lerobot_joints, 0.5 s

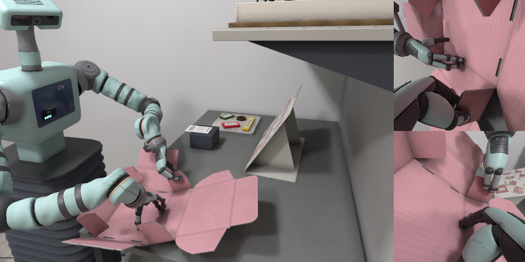R joints 36 36 -23 88 96 -87 -18, 503 -171 13, 1 2 -100, 33 94 2, 81, tips 12 -7 103, 18 89 104, 5 88 105. L joints 59 26 -59 96 46 -70 -3, 543 -18 69, 69 21 -69, -13 98 17, 0, tips 13 -35 104, 17 -45 105, 4 -44 106. Torso joints 276. Base. Camera 842 -782 578, -26 88 -39, 96 27 -3
{"right_j1.pos": 35.9, "right_j2.pos": 36.4, "right_j3.pos": -23.2, "right_j4.pos": 88.4, "right_j5.pos": 96.4, "right_j6.pos": -87.2, "right_j7.pos": -17.9, "right_grip.pos": 100, "right_thumb_x.pos": 11.9, "right_thumb_y.pos": -7.3, "right_thumb_z.pos": 102.8, "right_index_x.pos": 18.4, "right_index_y.pos": 88.7, "right_index_z.pos": 104.4, "right_middle_x.pos": 5.5, "right_middle_y.pos": 88.2, "right_middle_z.pos": 104.9, "left_j1.pos": 58.8, "left_j2.pos": 26.4, "left_j3.pos": -59.1, "left_j4.pos": 95.9, "left_j5.pos": 45.8, "left_j6.pos": -69.7, "left_j7.pos": -3.4, "left_grip.pos": 0, "left_thumb_x.pos": 12.6, "left_thumb_y.pos": -35.2, "left_thumb_z.pos": 104.1, "left_index_x.pos": 17.4, "left_index_y.pos": -44.8, "left_index_z.pos": 104.8, "left_middle_x.pos": 3.7, "left_middle_y.pos": -44.5, "left_middle_z.pos": 105.7, "t1.pos": 276.2, "forward.pos": 0.0, "left.pos": 0.0, "turn_left.pos": 0.0}

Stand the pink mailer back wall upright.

{"right_j1.pos": 36.2, "right_j2.pos": 35.7, "right_j3.pos": -23.9, "right_j4.pos": 86.0, "right_j5.pos": 95.3, "right_j6.pos": -87.1, "right_j7.pos": -18.4, "right_grip.pos": 82, "right_thumb_x.pos": 16.0, "right_thumb_y.pos": -5.6, "right_thumb_z.pos": 102.7, "right_index_x.pos": 18.4, "right_index_y.pos": 89.6, "right_index_z.pos": 104.4, "right_middle_x.pos": -0.3, "right_middle_y.pos": 79.3, "right_middle_z.pos": 107.3, "left_j1.pos": 54.2, "left_j2.pos": 30.8, "left_j3.pos": -60.6, "left_j4.pos": 103.0, "left_j5.pos": 45.9, "left_j6.pos": -63.0, "left_j7.pos": -5.0, "left_grip.pos": 0, "left_thumb_x.pos": 18.8, "left_thumb_y.pos": -72.3, "left_thumb_z.pos": 78.5, "left_index_x.pos": 15.9, "left_index_y.pos": -20.9, "left_index_z.pos": 90.4, "left_middle_x.pos": 4.0, "left_middle_y.pos": -28.6, "left_middle_z.pos": 95.9, "t1.pos": 274.9, "forward.pos": -0.1, "left.pos": 0.1, "turn_left.pos": 0.0}
